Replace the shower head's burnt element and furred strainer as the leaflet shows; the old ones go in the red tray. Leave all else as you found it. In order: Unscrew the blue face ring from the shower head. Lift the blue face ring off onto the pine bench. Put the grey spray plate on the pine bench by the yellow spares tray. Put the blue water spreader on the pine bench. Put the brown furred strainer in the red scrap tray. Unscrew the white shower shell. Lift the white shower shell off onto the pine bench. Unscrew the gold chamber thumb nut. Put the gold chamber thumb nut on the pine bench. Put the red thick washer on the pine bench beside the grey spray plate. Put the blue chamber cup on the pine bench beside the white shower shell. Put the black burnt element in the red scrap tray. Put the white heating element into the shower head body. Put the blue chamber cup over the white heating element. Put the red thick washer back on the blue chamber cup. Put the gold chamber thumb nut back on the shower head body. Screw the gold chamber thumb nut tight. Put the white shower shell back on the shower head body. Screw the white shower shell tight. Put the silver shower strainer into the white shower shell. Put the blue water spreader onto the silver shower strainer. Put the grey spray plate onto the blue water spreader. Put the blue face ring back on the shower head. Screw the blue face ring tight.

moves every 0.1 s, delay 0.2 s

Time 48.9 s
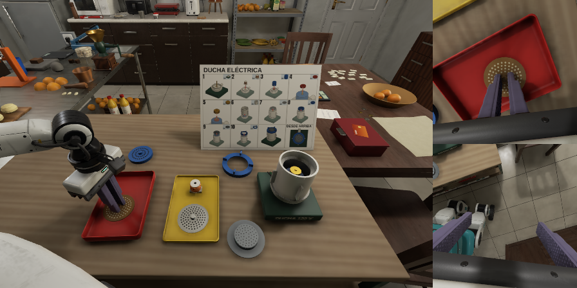C541 R597528243500600500589500455128e595479171 L431623327500600500472500404012e372541282 E527541

L500500500500500500540
L500500500500500500540
L500500500500500500540
L500500500500500500540
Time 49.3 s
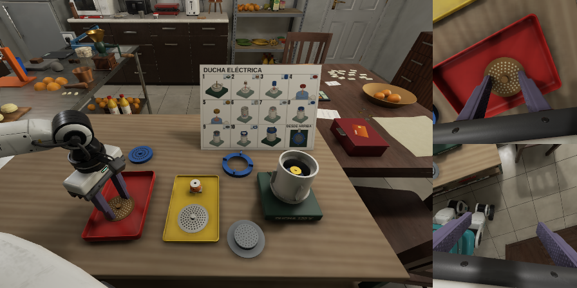C541 R597528243500600500589500455128e595479171 L431623327500600500472500404052e372541282 E527541

L500500500500500500535
hold
hold
hold
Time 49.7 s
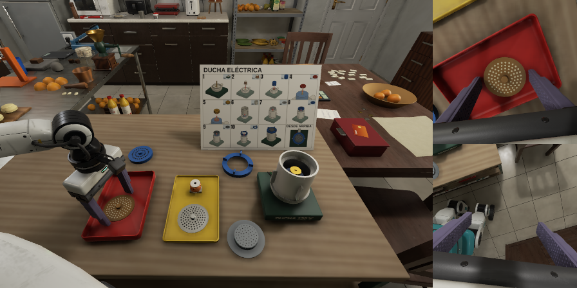C541 R597528243500600500589500455128e595479171 L431623327500600500472500404092e372541282 E527541

hold
hold
L500495500
L501489500500501500500
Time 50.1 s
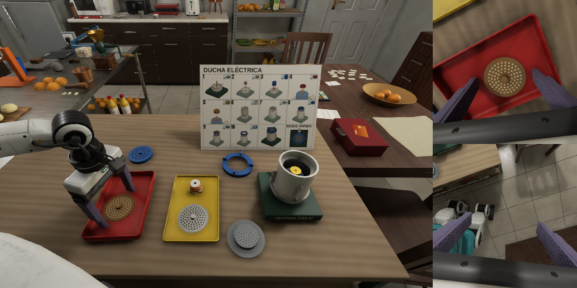C541 R597528243500600500589500455128e595479171 L431623327500600500472500404107e372541282 E527541

L508481501500505500500
L517475502500509500500
L532473503500515500500
L546475503500520500500
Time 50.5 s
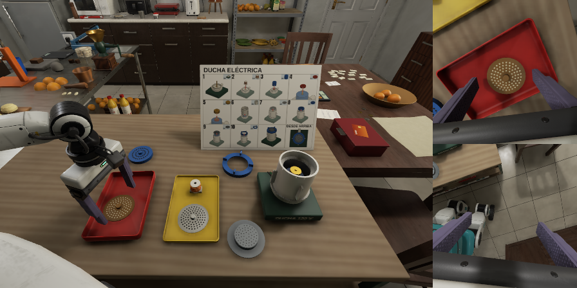C541 R597528243500600500589500455128e595479171 L433617327500600500467500405107e372541283 E527541

L553478504499522501500
L555480504499523500500e539473547
L555481504500523499500
L554480504500522499500
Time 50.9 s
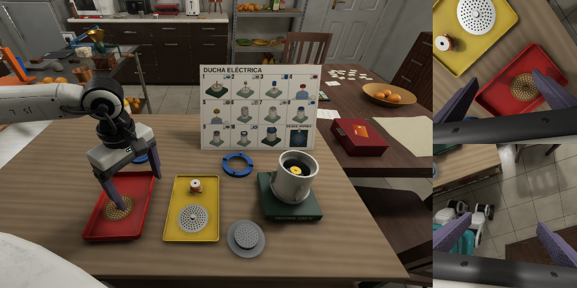C541 R597528243500600500589500455128e595479171 L453607329499600500441499419107e382533299 E527541

L555481504500522499500
L556481505500523499500
L556480504500523499500e551481522
L555480504500522499500e551482517
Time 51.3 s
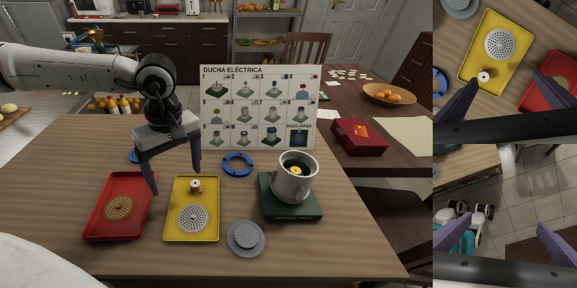C541 R597528243500600500589500455128e595479171 L478598330499600500417499445107e402523316 E527541

L555480504500522499500
L555482504500522499500
L555483505501522499500
L555484505501523499500
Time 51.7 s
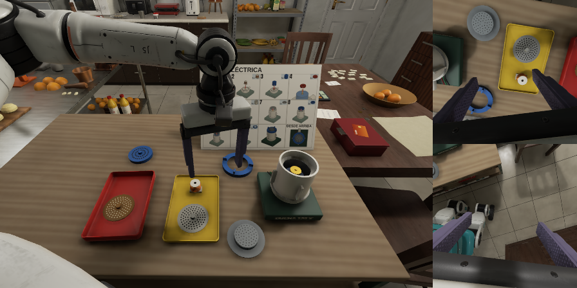C541 R597528243500600500589500455128e595479171 L502589332499600499403499476107e425515324 E527541

L557487504501523499500
L557490504500522500500e557498494
L557493505500522500500
L554497505501521499500
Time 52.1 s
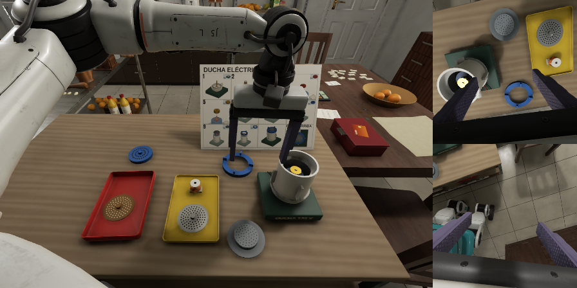C541 R597528243500600500589500455128e595478171 L527583334499600499401500511107e449514326 E527541

L544505504501518499500
L530511504501514499500
L515510503501507499500
L504504502
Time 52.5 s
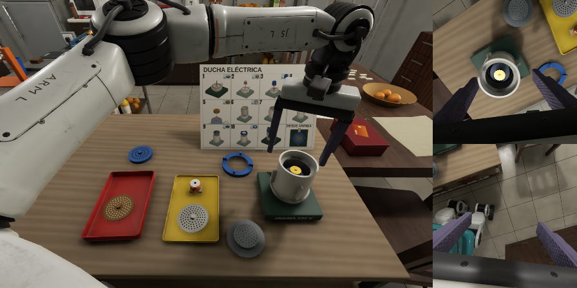C541 R597528243500600500589500455128e595478171 L548583335499600499408499540107e474516320 E527541

L500500501501500499500
hold
L500502501
L500510501
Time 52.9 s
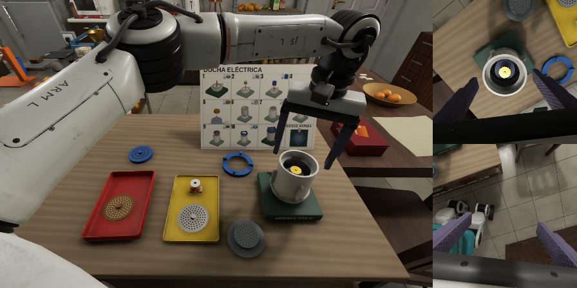C541 R597528243500600500589500455128e595479171 L550584336500600500410500543107e478518319 E527541

L500519500
L500520500
L500517500
L500509500
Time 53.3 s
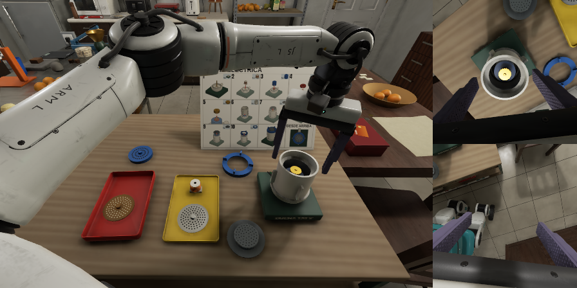C541 R597528243500600500589500455128e595479171 L551590336500600500410500543107e477520319 E527541

L500503500
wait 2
L500500500500500500460
L500500500500500500460
L500500500500500500460
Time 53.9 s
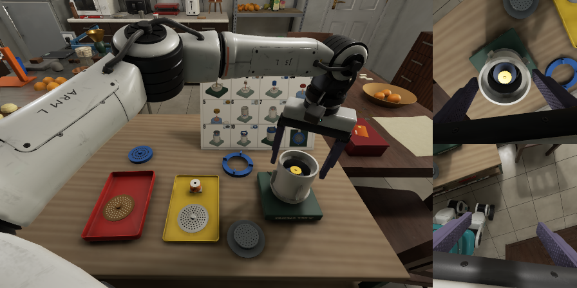C541 R597528243500600500589500455128e595479171 L551593336500600500410500543107e477522320 E527541

L500500500500500500460
L500500500500500500490
L500500500500500500490
L500501500500500500490
L500503500
L500504500500487500500
L500504500500464500500
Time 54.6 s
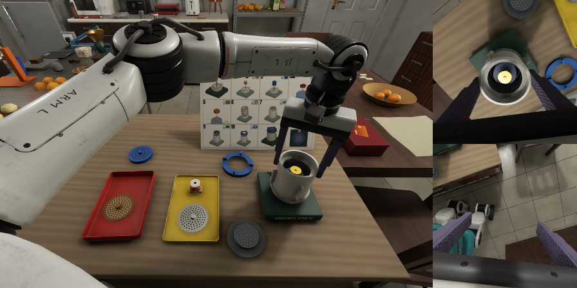C541 R597528243500600500589500455128e595479171 L551593336500600500410500543092e477522320 E527541

L500504500500446500500
L500504500500440500500e501493498
L500503500500440500500
L500501500500441500500
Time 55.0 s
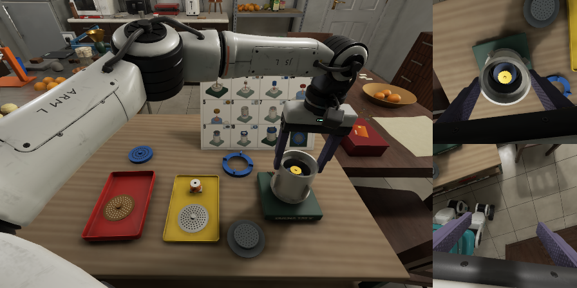C541 R597528243500600500589500455128e595479171 L551593336500600500400500500092e477522320 E527541

L500500500500442500500
L500500500500442500500
L500500500500442500500
L500500500500442500500
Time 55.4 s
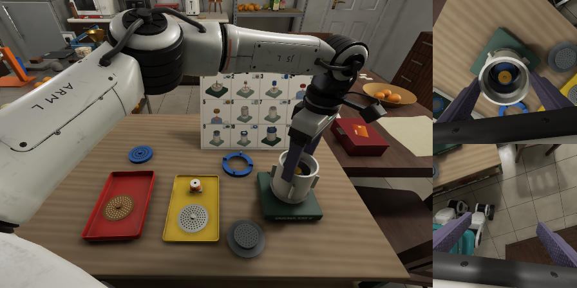C541 R597528243500600500589500455128e595479171 L551593336500600500438500422092e478519319 E527541

L500500500500443500500
L500500500500443500500e502492497
L500500500500442500500
L500500500500442500500
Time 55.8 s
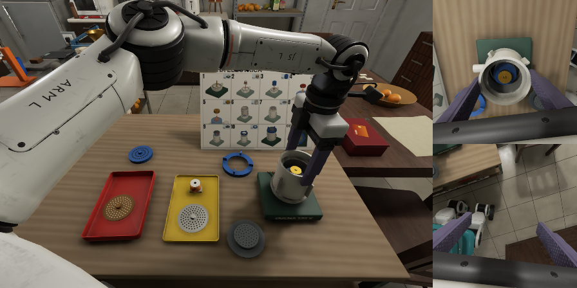C541 R597528243500600500589500455128e595479171 L551593336500600500520500402092e478517318 E527541

L500500500500443500500
L500500500500443500500
L500500500500442500500e503491495
L500500500500442500500
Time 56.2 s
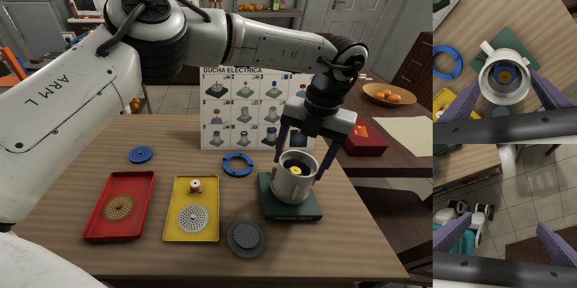C541 R597528243500600500589500455128e595479171 L551593336500600500588500452092e479514317 E527541

L500500500500443500500
L500500500500443500500
L500500501500455500500
L500500501500479500500
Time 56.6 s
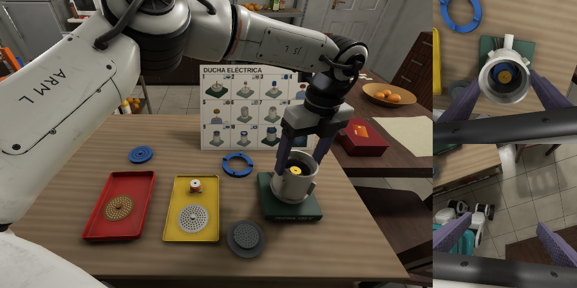C541 R597528243500600500589500455128e595479171 L551593336500600500593500537092e480510315 E527541

L500500501500495500500
hold
hold
L500500500500500500515
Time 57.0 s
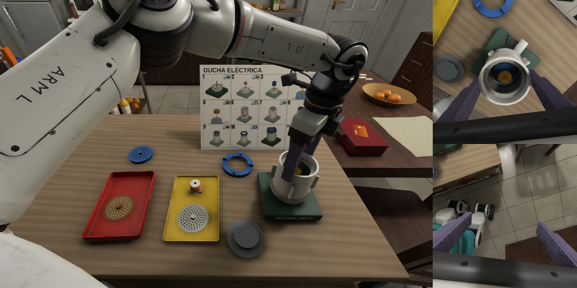C541 R597528243500600500589500455128e595479171 L551593336500600500571500571092e481509314 E527541

hold
hold
hold
L500500500
hold
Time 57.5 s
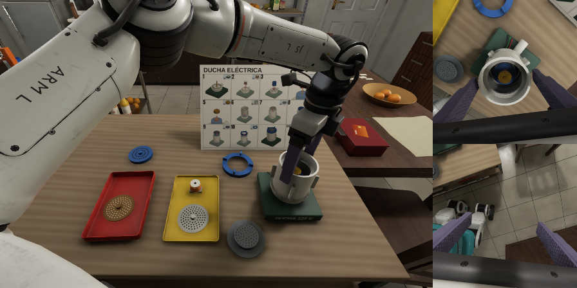C541 R597528243500600500589500455128e595479171 L551593336500600500571500571107e481509314 E527541

L500500500500513500500
L500500500500535500500
L500500500500551500500
L500500500500556500500e498505503
L500500500500556500500
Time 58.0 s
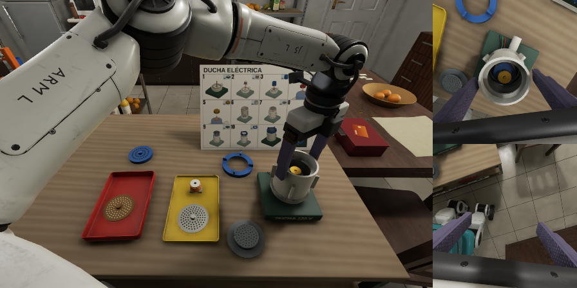C541 R597528243500600500589500455128e595479171 L551593336500600500591500542107e480510314 E527541

L500500500500556500500
L500501500500557500500
L500500500500557500500
L500500500500556500500
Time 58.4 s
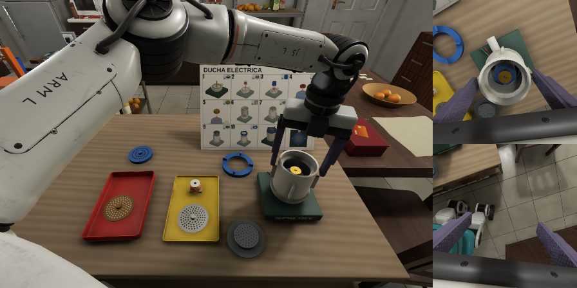C541 R597528243500600500589500455128e595479171 L551593336500600500591500459107e479513316 E527541

L500500500500556500500
L500500500500556500500
L500500500500556500500
L500500500500556500500e499502501
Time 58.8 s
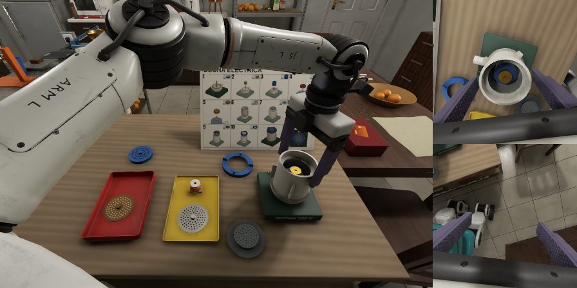C541 R597528243500600500589500455128e595479171 L551593336500600500528500404107e478516318 E527541

L500500500500556500500
L500500499499556500500
L500500500499556500500
L500500501500557500500
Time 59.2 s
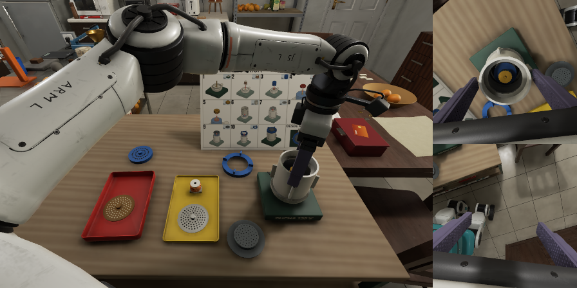C541 R597528243500600500589500455128e595479171 L551593336500600500446500416107e478518319 E527541

L500500500500557500500
L500501499500556500500
L500500500500556500500
L500500500500544500500
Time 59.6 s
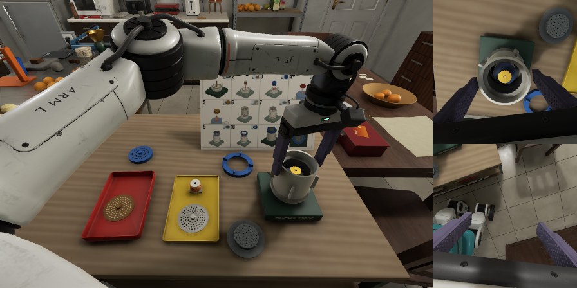C541 R597528243500600500589500455128e595479171 L551593336500600500401500486107e477521320 E527541

L500500500500521500500
hold
hold
L500500500500499500460
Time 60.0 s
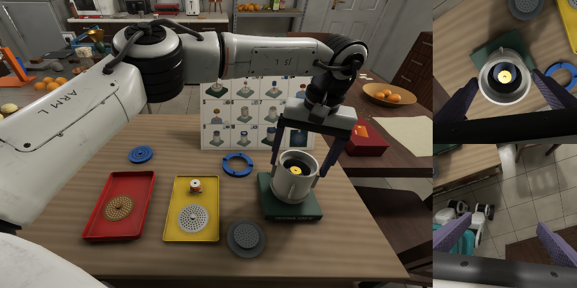C541 R597528243500600500589500455128e595479171 L551593336500600500407500536107e477523320 E527541

L500500500500499500460
L500500500500500500460
hold
L500500500500500500460
L500500500500500500490
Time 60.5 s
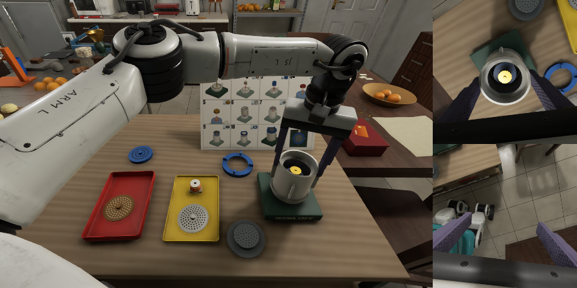C541 R597528243500600500589500455128e595479171 L551593336500600500407500535092e477523320 E527541

L500500500500496500490
L500500500500476500490
L500500500500454500500e501493498
L500500500500444500500
L500500500500443500500
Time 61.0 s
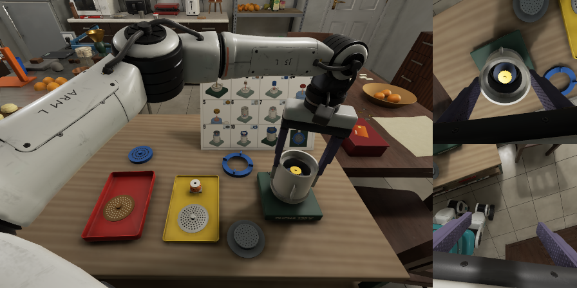C541 R597528243500600500589500455128e595479171 L551593336500600500402500521092e477522320 E527541

L500500500500443500500
L500500500500442501500
L500500500500442501500
L500500500500442501500
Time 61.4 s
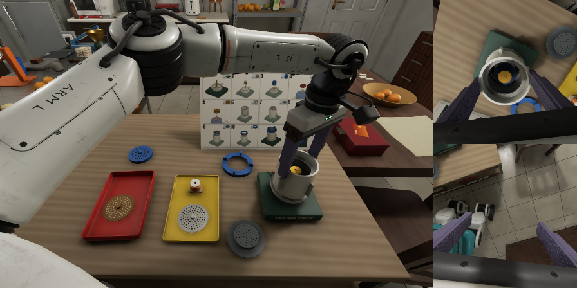C541 R597527243500600500589500455128e595479171 L551593336500600500420500439092e477519319 E527541

L500500500500443501500e502492496
L500500500500443500500
L500500500500442500500
L500500500500442500500
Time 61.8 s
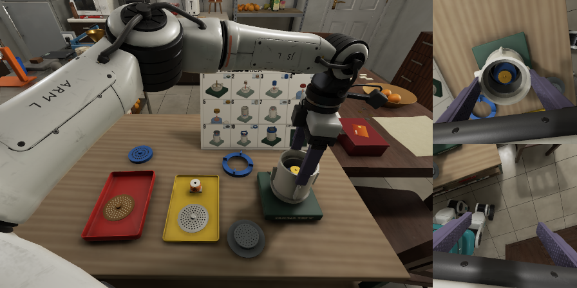C541 R597528243500600500589500455128e595479171 L551593336500600500496500400092e478517318 E527541

L500500500500443500500
L500500500500443500500
L500500500499442500500e504491495
L500500500499442500500
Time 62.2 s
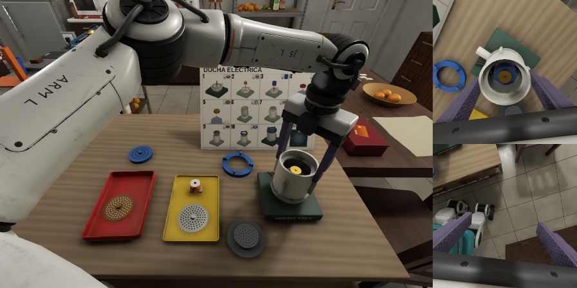C541 R597528243500600500589500455128e595479171 L551593336500600500574500433092e478514317 E527541

L500500500500443500500
L500500500500443500500
L500500500500442500500
L500500500500446500500
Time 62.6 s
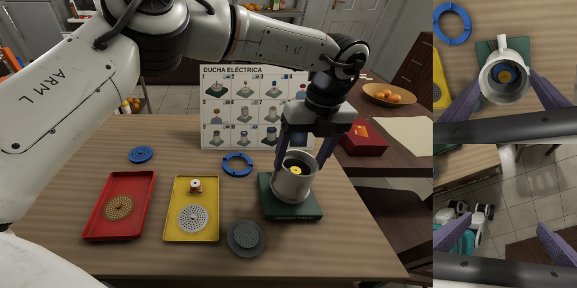C541 R597528243500600500589500455128e595479171 L551593336500600500599500513092e480511315 E527541

L500500500500467500500
L500500500500489500500
hold
hold
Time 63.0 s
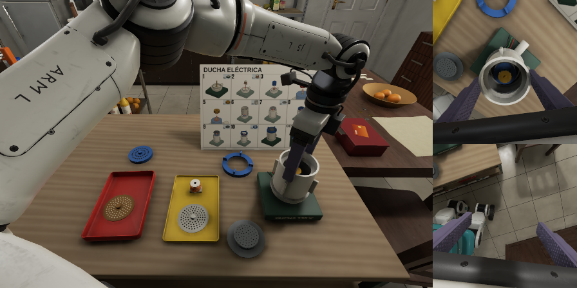C541 R597528243500600500589500455128e595479171 L551592336500600500566500576092e481508313 E527541

L500500500500500500515
hold
hold
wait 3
L500500500500513500500
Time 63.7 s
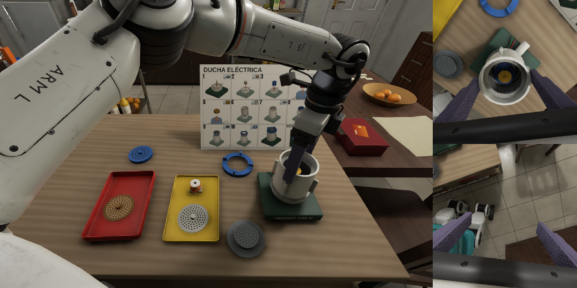C541 R597528243500600500589500455128e595479171 L551592336500600500565500576107e481508313 E527541

L500500500500536500500
L499501501500552500500
L499500501500557500500
L500500500500557500500
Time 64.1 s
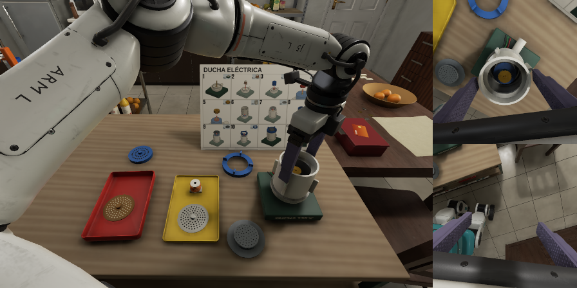C541 R597528243500600500589500455128e595479171 L551592336500600500582500558107e480509314 E527541

L501500500500557500500e498506503
L500500500500557500500
L500500500500557500500
L500500500500558500500
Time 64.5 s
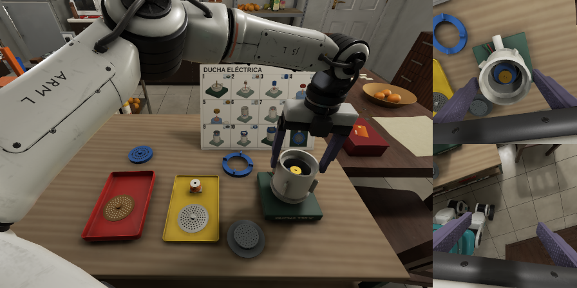C541 R597528243500600500589500455128e595479171 L551593336500600500597500475107e479513316 E527541

L500500500500558500500
L500500500500557500500
L500500500499557500500e500504501
L500500500499557500500
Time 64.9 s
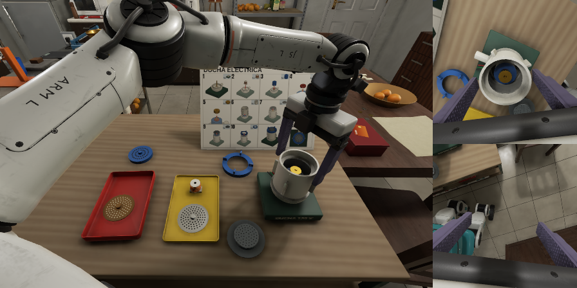C541 R597528243500600500589500455128e595479171 L551592336500600500543500410107e478516318 E527541

L500500500500557500500
L500500500500558500500
L500500500500558500500
L500500500500557500500
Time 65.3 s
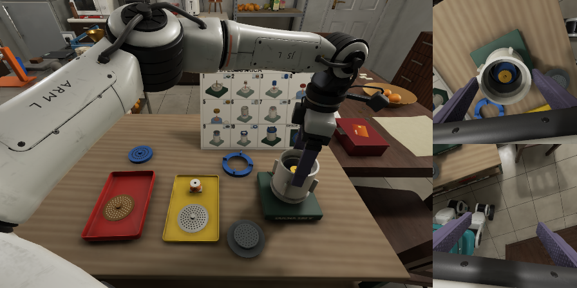C541 R597528243500600500589500455128e595479171 L550592336500600500459500409107e478518319 E527541

L500500500500557500500
L500501500500557500500
L500501500500557500500e500503501
L500500500500544500500
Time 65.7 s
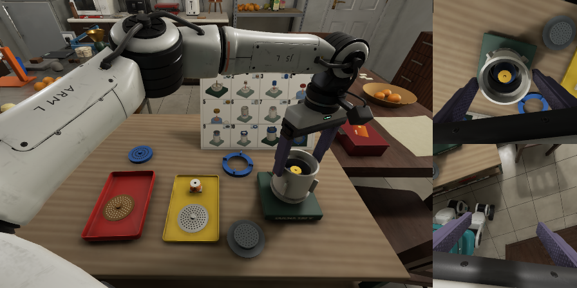C541 R597528243500600500589500455128e595479171 L550592336500600500404500474107e477521320 E527541

L500499500500521500500
hold
L500500500500500500500
L500500500500500500500
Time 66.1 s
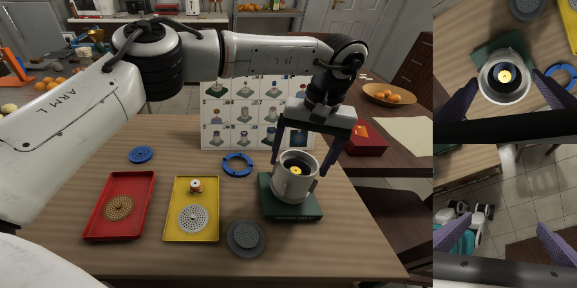C541 R597528243500600500589500455128e595479171 L550593336500600500406500535107e477522320 E527541

hold
hold
L500500500500500500460
L500500500500500500460
L500500500500500500460
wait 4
L500500500500500500460
L500500500500500500490
